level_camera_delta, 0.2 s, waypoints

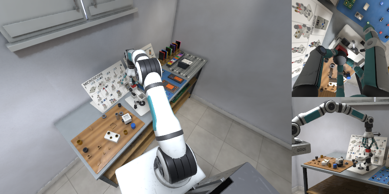R -108 697 780, 0 100 0, 43 0 -90, 34, tips 0 -25 146, 91 -30 145, 14 20 146, -15 21 146, -90 -29 145. Base. Camera 904, 0 75 66, 100 0 0

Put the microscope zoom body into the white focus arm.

R500500500500497500487t500499500i500500500m500500501r500499500l500500500 B500500500
